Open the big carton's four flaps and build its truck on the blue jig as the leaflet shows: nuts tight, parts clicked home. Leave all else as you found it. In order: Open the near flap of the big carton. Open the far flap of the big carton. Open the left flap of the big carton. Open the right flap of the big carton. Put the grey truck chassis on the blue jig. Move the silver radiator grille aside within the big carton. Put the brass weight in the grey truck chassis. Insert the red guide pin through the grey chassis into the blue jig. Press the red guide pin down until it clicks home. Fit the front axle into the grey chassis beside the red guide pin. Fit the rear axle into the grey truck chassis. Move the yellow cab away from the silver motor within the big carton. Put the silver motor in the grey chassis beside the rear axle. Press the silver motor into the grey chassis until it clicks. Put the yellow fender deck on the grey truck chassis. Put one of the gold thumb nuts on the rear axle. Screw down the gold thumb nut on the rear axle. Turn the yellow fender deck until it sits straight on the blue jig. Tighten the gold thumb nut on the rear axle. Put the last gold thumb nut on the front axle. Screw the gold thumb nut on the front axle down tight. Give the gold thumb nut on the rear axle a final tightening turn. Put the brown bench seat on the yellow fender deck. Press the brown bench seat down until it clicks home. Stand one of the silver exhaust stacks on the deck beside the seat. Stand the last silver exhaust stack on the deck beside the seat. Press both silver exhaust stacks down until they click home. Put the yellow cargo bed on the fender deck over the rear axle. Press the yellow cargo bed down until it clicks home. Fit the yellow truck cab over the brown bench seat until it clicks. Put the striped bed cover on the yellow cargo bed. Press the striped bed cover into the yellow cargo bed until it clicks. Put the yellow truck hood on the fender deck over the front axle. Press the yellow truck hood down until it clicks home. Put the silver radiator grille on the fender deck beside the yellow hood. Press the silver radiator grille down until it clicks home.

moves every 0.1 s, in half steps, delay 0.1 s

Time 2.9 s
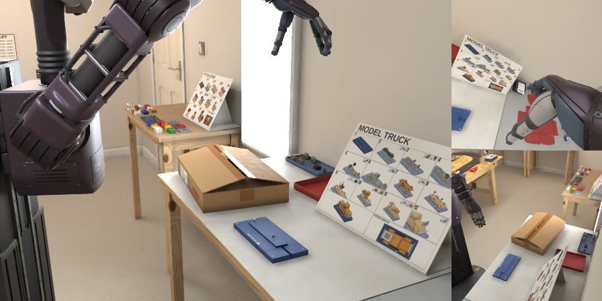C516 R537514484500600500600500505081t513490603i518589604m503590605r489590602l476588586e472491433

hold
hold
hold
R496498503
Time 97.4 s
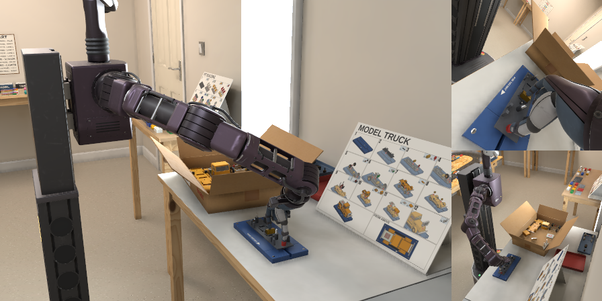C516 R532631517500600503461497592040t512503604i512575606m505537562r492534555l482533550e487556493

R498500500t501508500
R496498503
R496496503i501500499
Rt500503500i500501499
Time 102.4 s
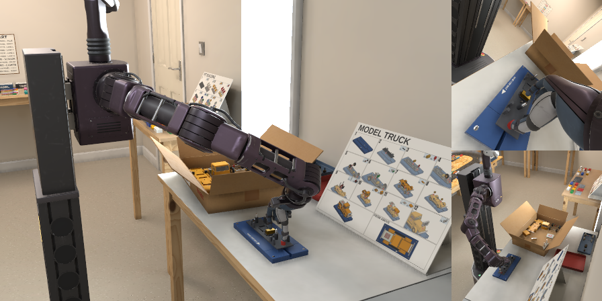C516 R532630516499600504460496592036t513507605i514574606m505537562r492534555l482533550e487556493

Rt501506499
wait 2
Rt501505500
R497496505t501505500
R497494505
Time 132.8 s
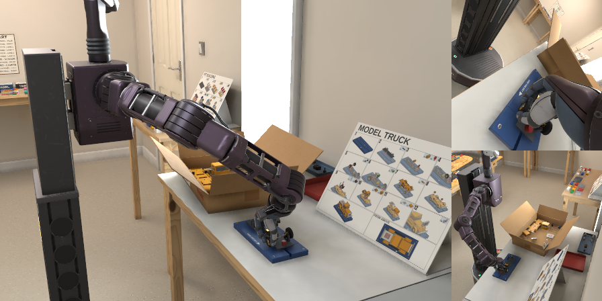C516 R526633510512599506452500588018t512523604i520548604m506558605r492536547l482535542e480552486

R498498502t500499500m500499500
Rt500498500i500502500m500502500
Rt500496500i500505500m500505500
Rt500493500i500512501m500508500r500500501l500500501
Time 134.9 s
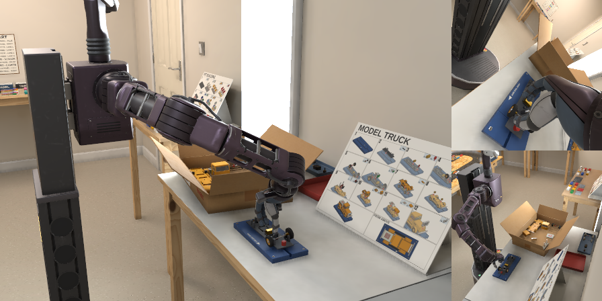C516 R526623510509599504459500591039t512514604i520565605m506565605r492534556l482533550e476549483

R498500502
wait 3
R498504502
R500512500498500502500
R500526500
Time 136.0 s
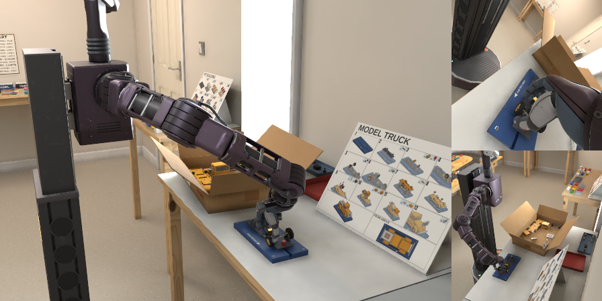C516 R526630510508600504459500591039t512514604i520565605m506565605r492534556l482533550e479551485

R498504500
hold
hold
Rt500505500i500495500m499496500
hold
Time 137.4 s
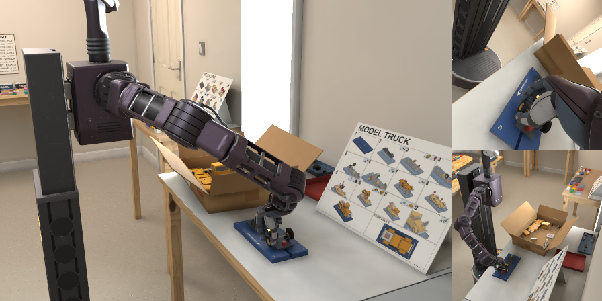C516 R526632510508600504459500591024t512521604i520556606m505560606r492534555l482533549e480552486

Rt501504499r500500497l500500498
Rt500506499i499498500m500496499l500500498
Rm500495499r500500498
Rt500506499r499501498l500501498
Rt501507499i500497500
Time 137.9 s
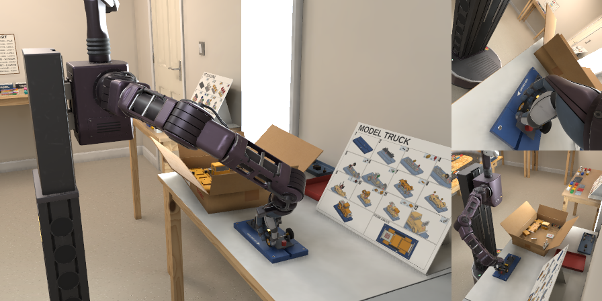C516 R526632510508600504459500591023t512522604i520555605m505559605r492534551l482533546e480552486

R500498502498502500500i500497499
R500496502499502504500m500494498r500501498l500501499
R500492502497502507500t500507498
R500492502495500509500t500508498m500493498
R500494502495500509500i500499500r500501499l500500499
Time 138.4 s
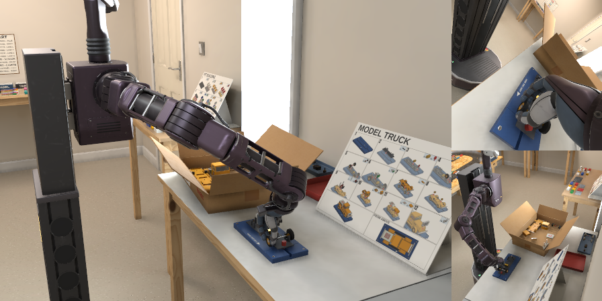C516 R526632510506600502460500592021t513523604i520553605m505559605r492535549l482534544e481552486

R500496502
R500496502498500502500
R500498502
hold
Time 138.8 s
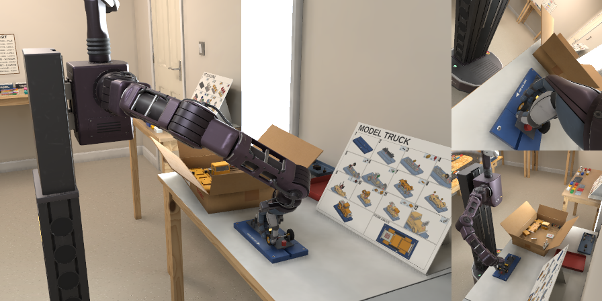C516 R527631510502600500460500592020t513523604i520553605m505559605r492536548l482534544e482552488

R501500504500500502500
R501500504498500502500
R500500502498500502500
R500502502t499508498m500493498r500500499l500501499
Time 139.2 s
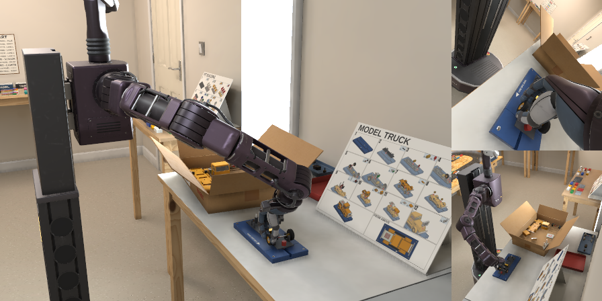C516 R527631510500600500460500591020t513523604i520553605m506559605r492536548l482534543e483553488

R500506502498500502500
R498506502
R498506502499502504500e508498509
R498504502499502504500
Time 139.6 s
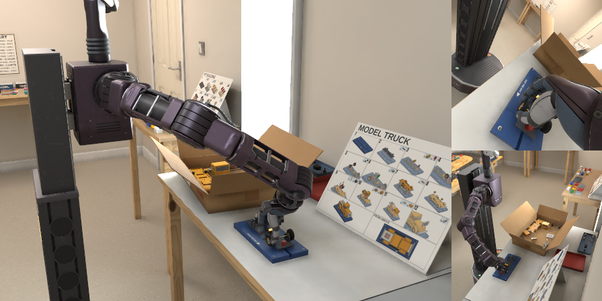C516 R527632510499600499459500591020t513523604i520553605m506559605r492536547l481535543e484553489

R500502502498500502500
hold
hold
hold
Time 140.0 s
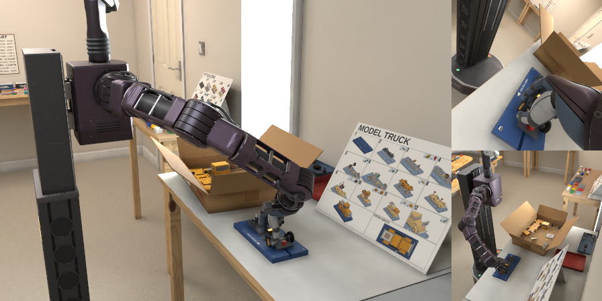C516 R527632510497600498460500592020t512523604i520553605m506559605r492536547l481535543e485553490

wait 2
Rt500504499m500496499
Rt500501500i500500501m500499500
Rt500498500i500502500m500502500
Rt500496500i500505500m500504500
Rt500492500i500511500m500508500r500500501l500500501
Rt500492500i500513500r500497503l501498503
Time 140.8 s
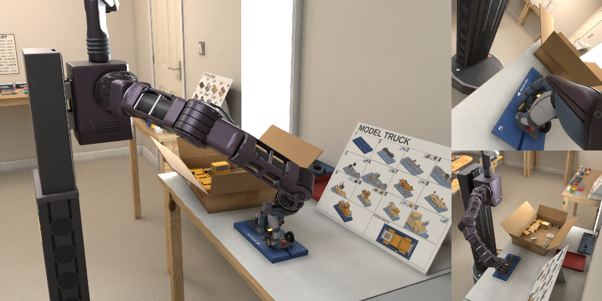C516 R527633510497600498460500592025t512521604i520555605m506562606r492536547l481535543e485553490

Rt500495500i500512499m500502499r500499505l501498505
Ri500503500m499499500r500499503l500499503
Ri500499500r500500502l500499504
Rr500500502l500499503
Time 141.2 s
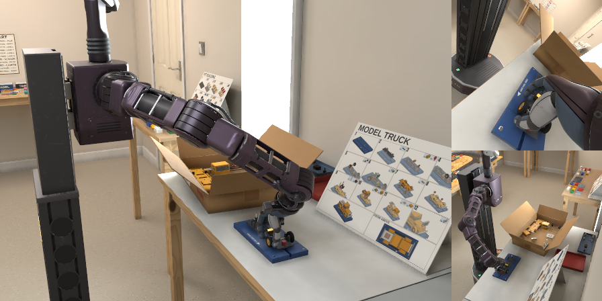C516 R527633510497600498460500592039t512514604i520567605m505565605r492534551l482534547e485553490

Rm500499500
Rr500500502
R498492502r500500502
R498480502
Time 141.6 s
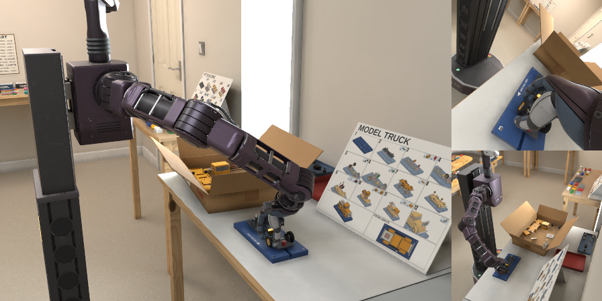C516 R527632510497600498460500592038t512514604i520565605m505565606r492534553l482532549e485553490

R498470500r500500502
R498470500
R498476502
hold
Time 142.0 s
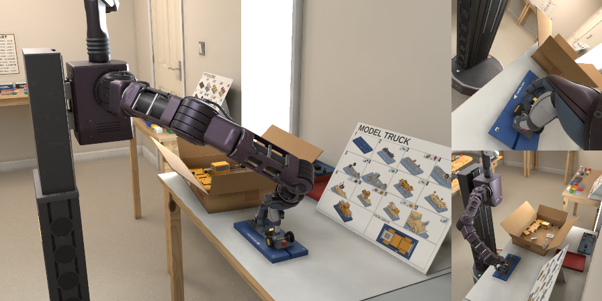C516 R527627510497600498460500592038t512514604i520565605m505565605r492534556l482532550e483551488

R498494502
hold
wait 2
R498480521500506502500t500488500i500512500m500512500
R494462546500512502500t500477500i500523500m500523500
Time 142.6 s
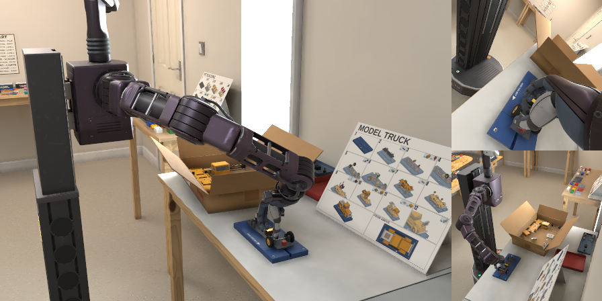C516 R527626510497600498460500592038t512514604i520565605m505565605r492534556l482532550e483550488

R492452570498520502500
R489452587498526502500
R491452597500530502500
R489454599501528504500
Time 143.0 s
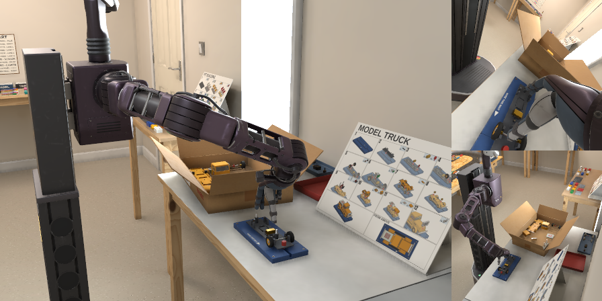C516 R525618523495600498472501596081t512493604i520587605m505586606r492534556l482532550e479548485

R489454601501528504500
R489454601503530504500
R489454599502530502500
R489454597500528502500
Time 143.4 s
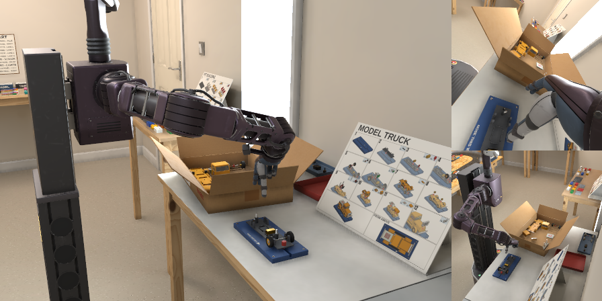C516 R523608544493600499493500600081t512492604i520587605m505587606r492534556l482532550e479546485

R489454599501528504500
R490458595501528504500e530470529
R492462583502526502500e530462531
R493468566502520502500e525472528
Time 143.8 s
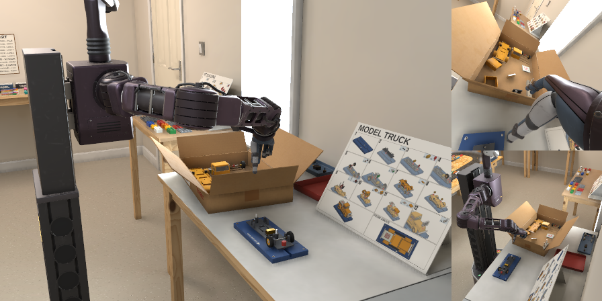C516 R521599564491600501513501599081t512492604i520587605m505587606r492534556l482532550e485542490

R492482538500512502500
R497494515
R498498502
hold
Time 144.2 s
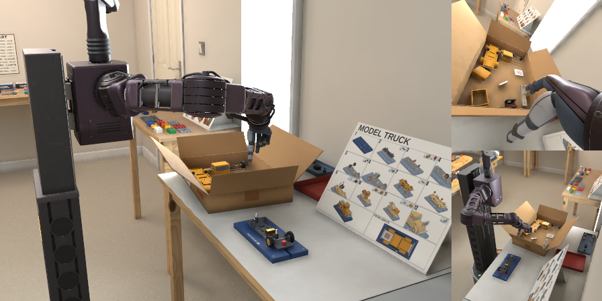C516 R520595573490599502523501597081t512492604i520587605m505587606r492534556l482532550e488538493

hold
R498496502e497496496
R498482500e497484496
R498464500e497468496
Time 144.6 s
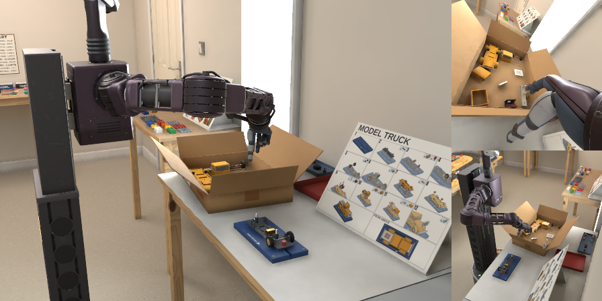C516 R520594573490599502523500597081t512492604i520587605m505587606r492534556l482532550e488538493

R498452502e499458496
R498448502e497454496
R498450502e497456496
R498456502e497456496
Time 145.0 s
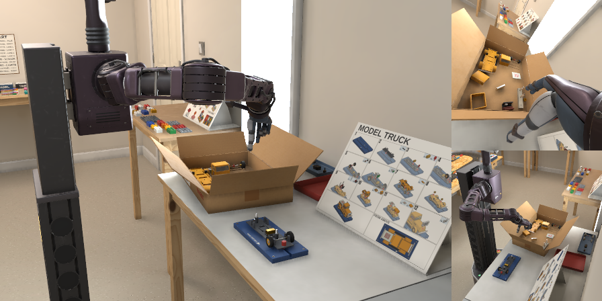C516 R520585573490599502522500597081t512492604i520587605m505587606r492534556l482532550e488530493

R498470500e500462500
Re500478500
R498498502
hold
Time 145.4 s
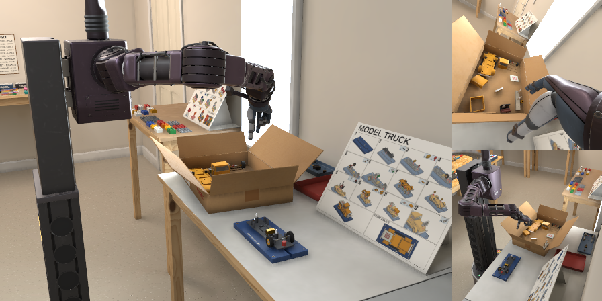C516 R520579573490599502522500597081t512492604i520587605m505587606r492534556l482532550e488523493

hold
hold
R494510534502510500500
R491526565502520502500
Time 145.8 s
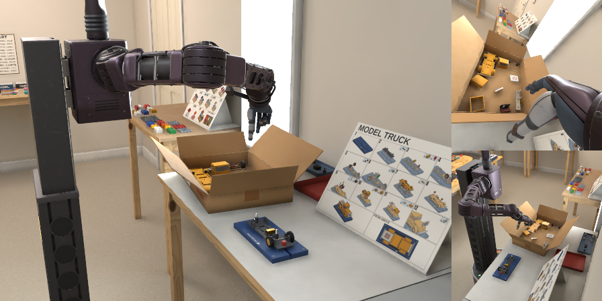C516 R521579573490599502523500597081t512492604i520587605m505587606r492534556l482532550e488523493

R492536591500526502500
R491540601502528502500
R489542608502530502500
R487542608504532501500
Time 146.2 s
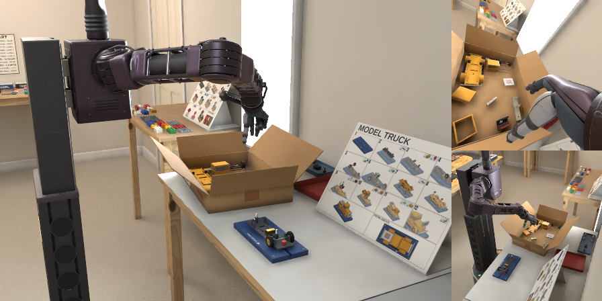C516 R519587592489599505541500591081t512491604i520587605m505587605r492534556l482532550e497521505

R487542608504532501500
R487542610504532501500
R487542610504532501500
R487542610504534501500e519556610
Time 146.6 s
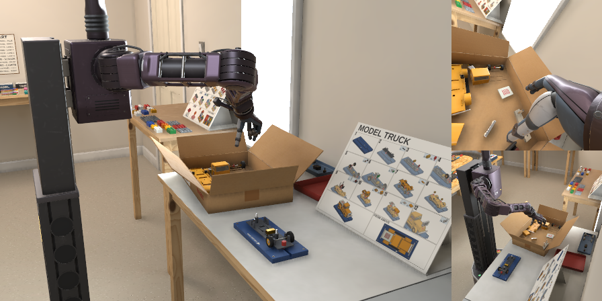C516 R516596614489599509560499580081t512491604i520587605m505587605r492534556l482532550e507528525

R489542608504534501500e510552612
R489540608504532499500
R487542608502532500500
R486542606502532502500
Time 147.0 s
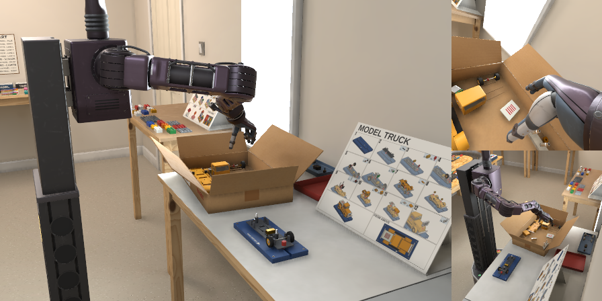C516 R514605637490599514577499564081t512491604i520587605m505587605r492534556l482532550e509539548

R487544608504532501500e466550620
R489542608504532501500e456542617
R489542608502532500500e440546620
R488542604502532500500e423558613
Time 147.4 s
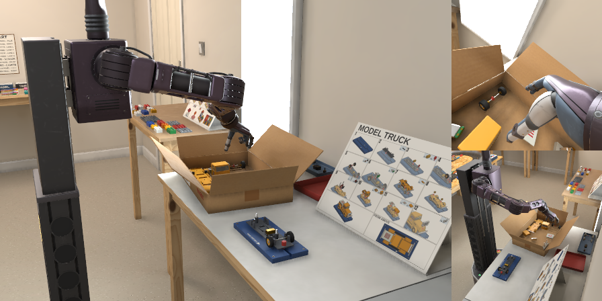C516 R512614659491598518589500546081t512491604i520587605m505587605r492534556l482532550e502549572

R488540583502526500500e420560589
R490538559502520500500e426554566
R495526529e453536535
R497512509e478520512
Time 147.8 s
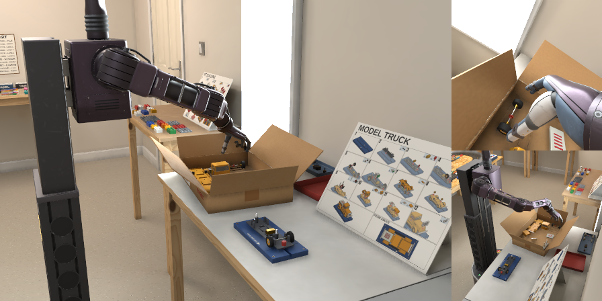C516 R510622675493598520595500531081t512491604i520587605m505587605r492534556l482532550e487560592

hold
hold
hold
hold
hold
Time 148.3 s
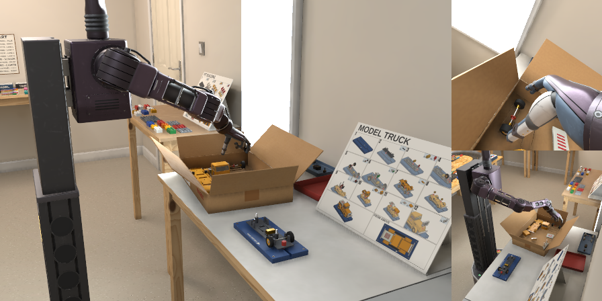C516 R510623675494598520595500530081t512491604i520587605m505587605r492534556l482532550e484563593

R500500498
hold
R498500498
hold
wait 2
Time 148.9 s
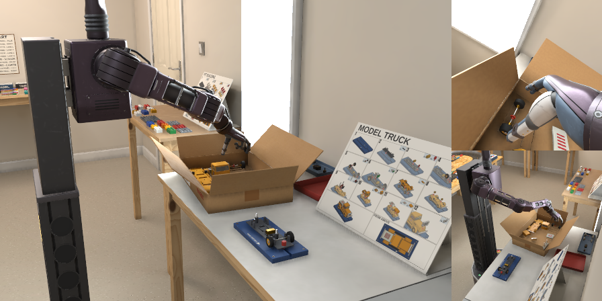C516 R510623675494598520595500530081t512491604i520587605m505587605r492534556l482532550e484563593

R498506500
R498514500
R498524500
R498532500
R498538500
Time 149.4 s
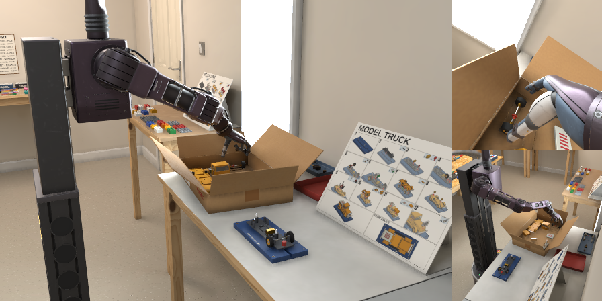C516 R510626675494598520595500530081t512491604i520587605m505587605r492534556l482532550e483564594

R498538500
R500534500500500500500
R498528500
R498516500
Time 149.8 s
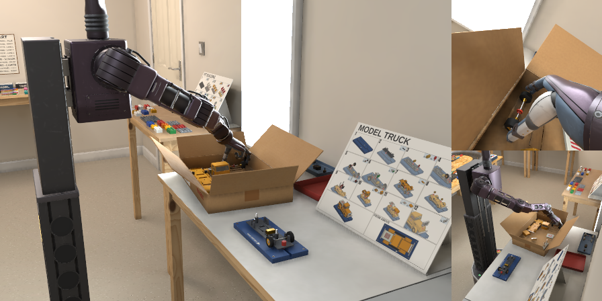C516 R510633675494598520595500530081t512491604i520587605m505587605r492534556l482532550e478567596

hold
hold
Rt500507501m500496500
hold
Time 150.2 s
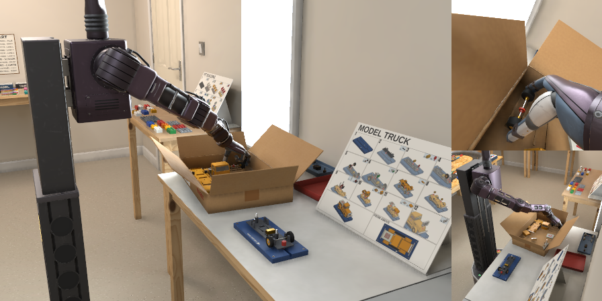C516 R510635675494598520595500530081t512491604i520587605m505587605r492534556l482532550e476568597

Rt500504501m500496500
Rt500499500m500496500
Rt500502501i500499501m500499500r500500499
Rt500504501m500501500
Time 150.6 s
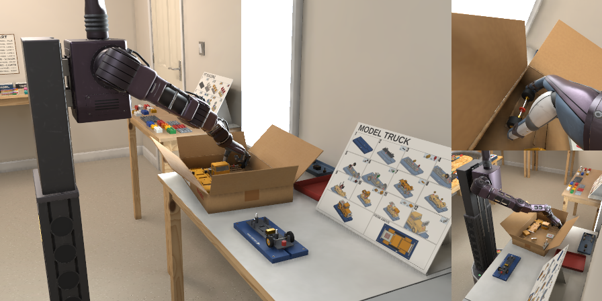C516 R510635675494598520595500530079t512494604i520588605m505584605r492534556l482532550e476568597

Rm500501500r500500498l501501499
Rt500503500
Rm500499500
Rm500498500
Rm500499500
hold
R498482498
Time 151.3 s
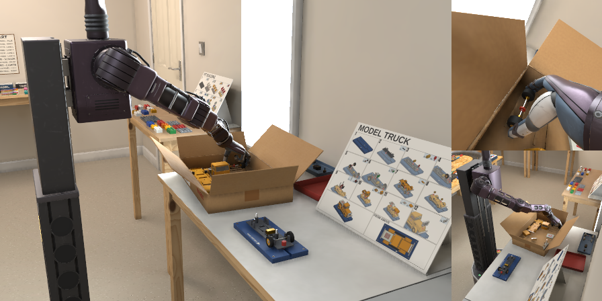C516 R510636675494598520595500530077t513496604i520587605m505585605r492534554l482533549e476568597

R498450498
R502424486t500502500i499498500m500498500
R502414467498500500500e570466447
R504422442496498501500e573466432
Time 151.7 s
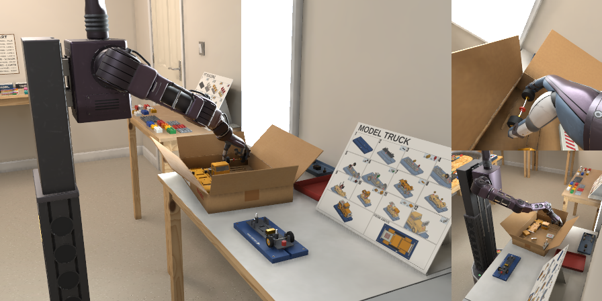C516 R510627674494598520595500530077t513496604i520587605m505585605r492534554l482533549e482566593

R507440415494498501500t500503500e570474413
R508456397494498503500i501500500e561484400
R509464391494496503500e555478397
R509468389494496501500t499502501i501500501e551456400
